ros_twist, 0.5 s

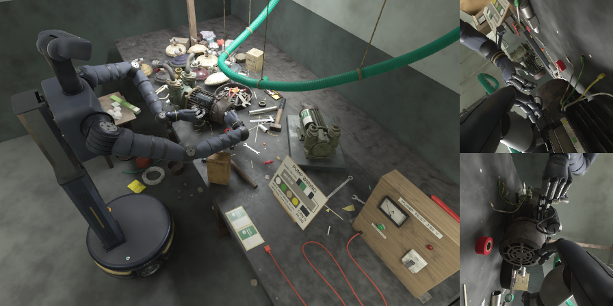R 740 -105 882, 74 49 -46, -43 87 25, 56, tips 15 11 124, 24 82 126, 7 82 125, -10 41 66, -22 39 60. L 607 50 889, 93 35 -8, -35 94 1, 20, tips 17 -25 124, 24 -62 126, 6 -59 125, -10 -43 56, -22 -42 51. Base. Camera 34 -1117 1932, 37 57 -73, 83 -55 0

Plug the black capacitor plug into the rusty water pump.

right_twist: {linear: {x: 0.000, y: 0.000, z: 0.000}, angular: {x: 0.00, y: 0.00, z: 0.00}}
right_gripper: {position: 0.057}
right_thumb: {thumb_x: 0.000, thumb_y: 0.000, thumb_z: 0.000}
right_index: {index_x: 0.000, index_y: 0.000, index_z: 0.000}
right_middle: {middle_x: 0.000, middle_y: 0.000, middle_z: 0.000}
right_ring: {ring_x: 0.000, ring_y: 0.000, ring_z: 0.000}
right_little: {little_x: 0.000, little_y: 0.000, little_z: 0.000}
left_twist: {linear: {x: 0.000, y: 0.002, z: 0.002}, angular: {x: -0.03, y: 0.00, z: 0.00}}
left_gripper: {position: 0.028}
left_thumb: {thumb_x: -0.003, thumb_y: 0.001, thumb_z: 0.000}
left_index: {index_x: 0.000, index_y: -0.007, index_z: 0.000}
left_middle: {middle_x: 0.000, middle_y: -0.013, middle_z: 0.000}
left_ring: {ring_x: 0.001, ring_y: 0.004, ring_z: 0.012}
left_little: {little_x: 0.000, little_y: 0.003, little_z: 0.009}
cmd_vel: {linear: {x: 0.000, y: 0.000}, angular: {z: 0.000}}
